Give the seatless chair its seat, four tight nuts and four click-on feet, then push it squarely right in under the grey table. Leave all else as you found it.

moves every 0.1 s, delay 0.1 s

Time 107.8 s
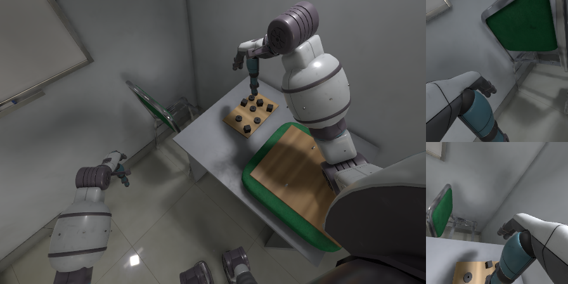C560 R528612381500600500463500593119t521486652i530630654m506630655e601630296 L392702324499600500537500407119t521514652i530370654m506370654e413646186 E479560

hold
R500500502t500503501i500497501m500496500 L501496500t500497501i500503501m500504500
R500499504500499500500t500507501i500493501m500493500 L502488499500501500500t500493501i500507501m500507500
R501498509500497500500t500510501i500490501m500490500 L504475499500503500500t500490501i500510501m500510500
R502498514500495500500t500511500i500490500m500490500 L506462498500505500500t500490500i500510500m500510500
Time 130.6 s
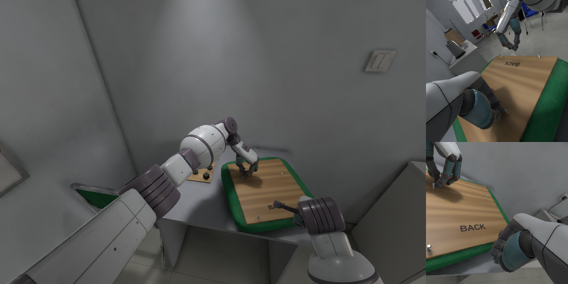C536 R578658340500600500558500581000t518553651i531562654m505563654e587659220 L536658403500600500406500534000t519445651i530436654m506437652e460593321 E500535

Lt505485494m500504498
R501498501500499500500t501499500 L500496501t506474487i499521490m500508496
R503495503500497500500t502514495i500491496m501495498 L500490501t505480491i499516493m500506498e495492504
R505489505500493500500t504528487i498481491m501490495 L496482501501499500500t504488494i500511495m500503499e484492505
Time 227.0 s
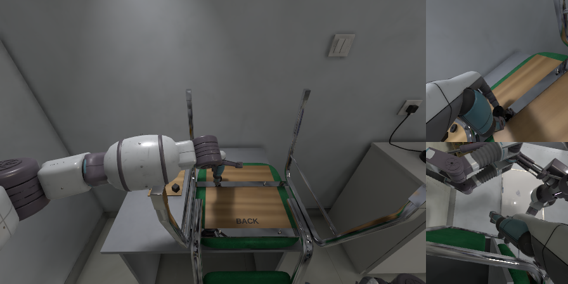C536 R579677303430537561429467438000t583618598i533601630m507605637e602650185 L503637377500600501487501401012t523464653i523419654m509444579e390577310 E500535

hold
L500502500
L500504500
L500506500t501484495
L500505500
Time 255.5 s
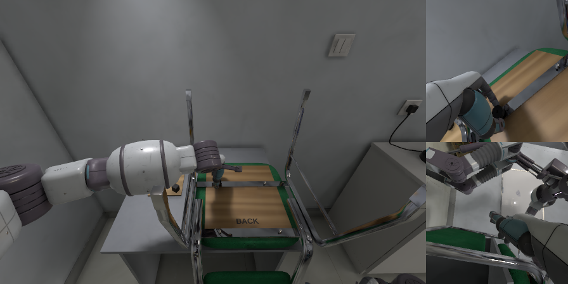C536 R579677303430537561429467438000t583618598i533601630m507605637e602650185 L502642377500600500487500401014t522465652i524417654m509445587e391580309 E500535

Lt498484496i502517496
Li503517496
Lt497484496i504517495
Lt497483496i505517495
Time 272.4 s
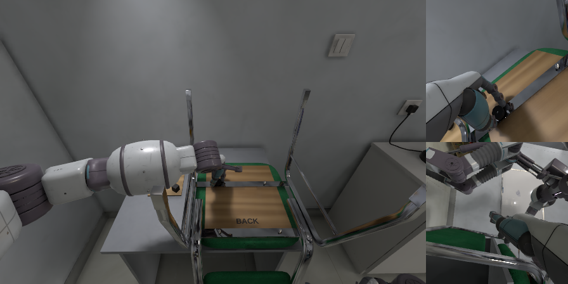C536 R579677303430537561429467438000t583618598i533601630m507605637e602650185 L502642377500600500487500401001t503457652i541425655m509445587e391580309 E500535

Lt514510500i487491500
Lt517508500i484493500
Lt513503500i488498500
Lt507494499i494507499
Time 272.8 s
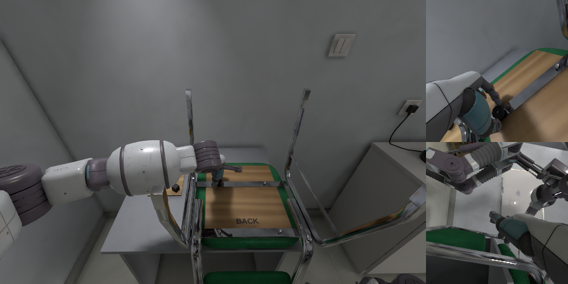C536 R579677303430537561429467438000t583618598i533601630m507605637e602650185 L502642377500600500487500401016t515466653i530416654m509445587e391580309 E500535

Lt503485497i499515497
Lt502482496i501517496
Lt498484496i503517496
Li504517496
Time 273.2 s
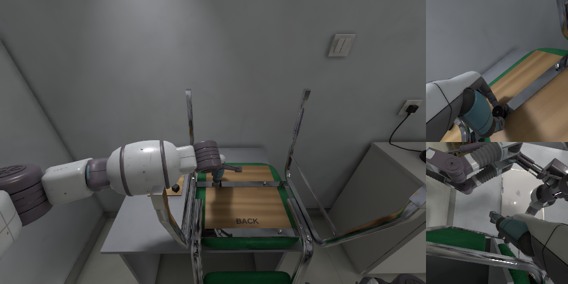C536 R579677303430537561429467438000t583618598i533601630m507605637e602650185 L502642377500600500487500401011t522463652i523419654m509445587e391580309 E500535

Lt497484496i505517495
Lt497482496i505518495
Lt498481496i505518495
Lt498480496i504519495
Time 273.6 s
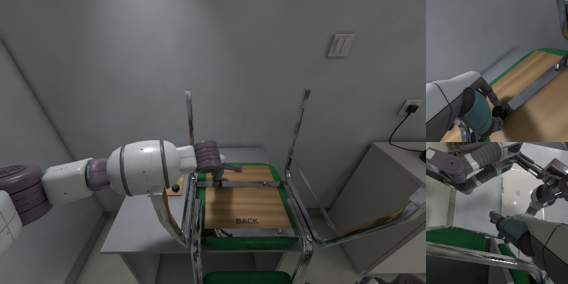C536 R579677303430537561429467438000t583618598i533601630m507605637e602650185 L502642377500600500487500401010t516462652i528420654m509445587e391580309 E500535

Lt500480497i502519495
Lt502480497i500519495
Lt504481497i498518495
Lt496498500i503502500
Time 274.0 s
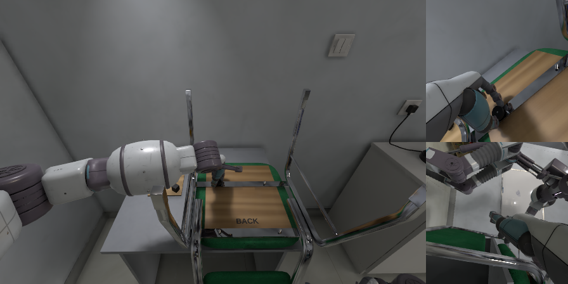C536 R579677303430537561429467438000t583618598i533601630m507605637e602650185 L502642377500600500487500401003t507457653i537424655m509445587e391580309 E500535

Lt495501500i504499500
Lt497503500i503497499
Lt503506500i498494499
Lt511510500i490491500
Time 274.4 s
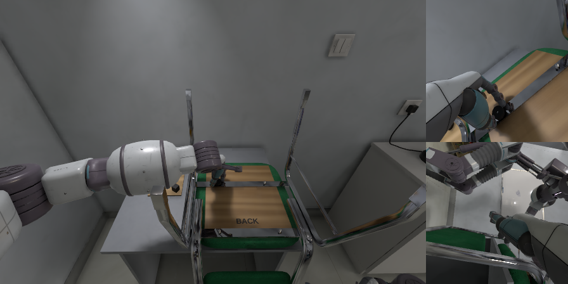C536 R579677303430537561429467438000t583618598i533601630m507605637e602650185 L502642377500600500487500401002t502457653i542425654m509445587e391580309 E500535

Lt517509500i484491500
Lt515506500i485496500
Lt510498499i492503499
Lt505488497i498512498
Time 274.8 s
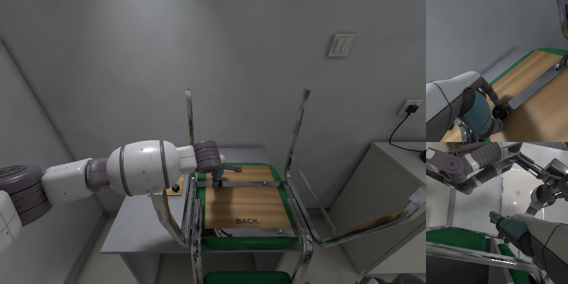C536 R579677303430537561429467438000t583618598i533601630m507605637e602650185 L502642377500600500487500401017t518467653i526415654m509445587e391580309 E500535

Lt502483496i501517496
Lt498484496i502518496
Lt498484496i504517496
Lt497483496
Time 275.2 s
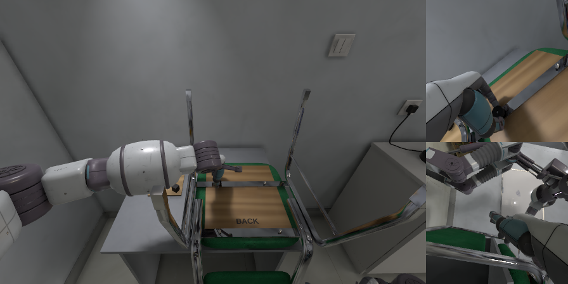C536 R579677303430537561429467438000t583618598i533601630m507605637e602650185 L502642377500600500487500401012t521463652i523418654m509445587e391580309 E500535

Lt497482496i505518495
Lt497481496i505518495
Lt498480496i505519495
Lt499479496i504520494
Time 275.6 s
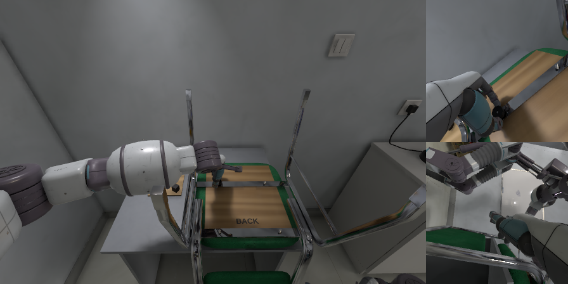C536 R579677303430537561429467438000t583618598i533601630m507605637e602650185 L502642377500600500487500401010t515462653i529419655m509445587e391580309 E500535

Lt501479496i501520494
Lt503479497i498520495
Lt496496500i502504500
L499501501t496500500i504500500
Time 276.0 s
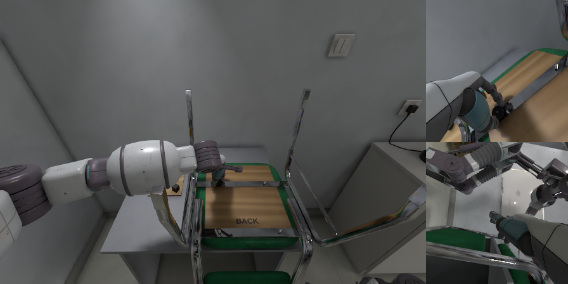C536 R579677303430537561429467438000t583618598i533601630m507605637e602650185 L503642377500600500487500401002t506457652i539425655m509445587e391580309 E500535

Lt497502500i504499499
Lt501504499i500496499
Lt508508500i493492500
Lt515510500i486491500
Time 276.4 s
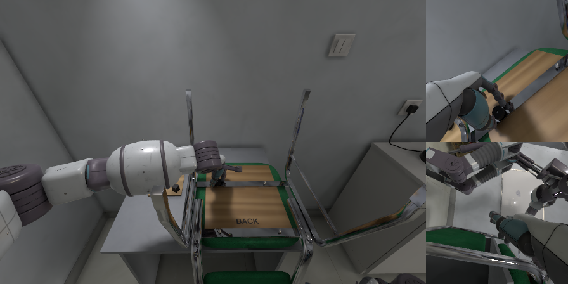C536 R579677303430537561429467438000t583618598i533601630m507605637e602650185 L502642377500600500487500401004t502458652i542424654m509445587e391580309 E500535

Lt517508500i484493500
Lt512501499i489500499
Lt506492498i495509498
Lt503484497i500516497
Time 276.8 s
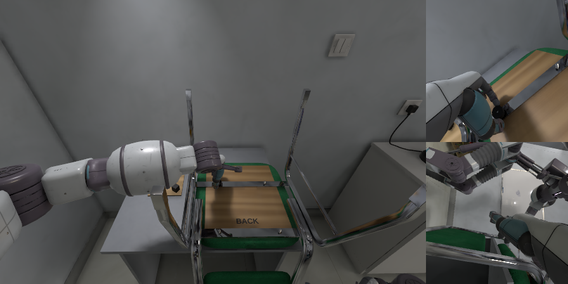C536 R579677303430537561429467438000t583618598i533601630m507605637e602650185 L502642377500600500487500401017t521467652i525415654m509445587e391580309 E500535

Lt502482496i502518496
Lt498483496
Lt497483496i504518496
Lt497483496i505518495
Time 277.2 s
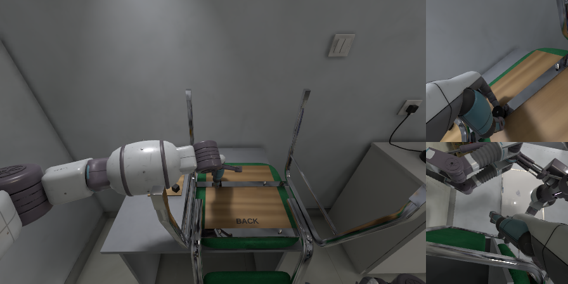C536 R579677303430537561429467438000t583618598i533601630m507605637e602650185 L502642377500600500487500401012t521464652i524418654m509445587e391580309 E500535

Lt498482496i505518495
Lt498481496i504519495
Lt499480497i503519495
Lt501480497i502519495
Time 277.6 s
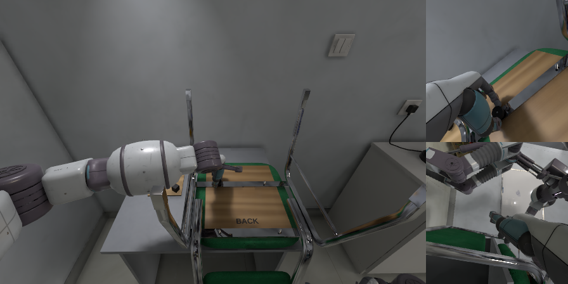C536 R579677303430537561429467438000t583618598i533601630m507605637e602650185 L502642377500600500487500401008t513461652i531420654m509445587e391580309 E500535

Lt503480497i500519495
hold
Lt497500500i504501499
Lt496503500i505498499
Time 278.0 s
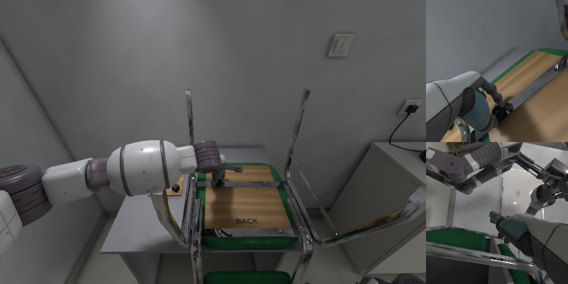C536 R579677303430537561429467438000t583618598i533601630m507605637e602650185 L503642377500600500487500401000t505455652i538426655m509445587e391580309 E500535

Lt498504500i503496499
Lt504507500i496493500
Lt512510500i488491500
Lt517509500i484492500
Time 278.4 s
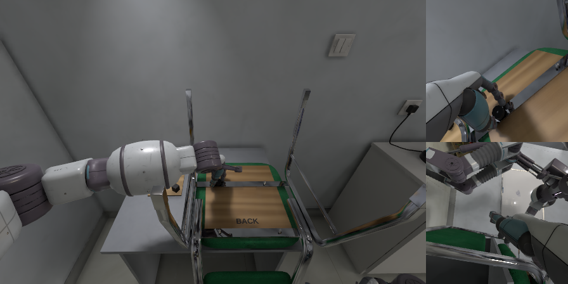C536 R579677303430537561429467438000t583618598i533601630m507605637e602650185 L502642377500600500487500401004t502458652i542423654m509445587e391580309 E500535

Lt514504500i487497500
Lt508496499i493505499
Lt504487497i499514498
Lt502482496i501517497
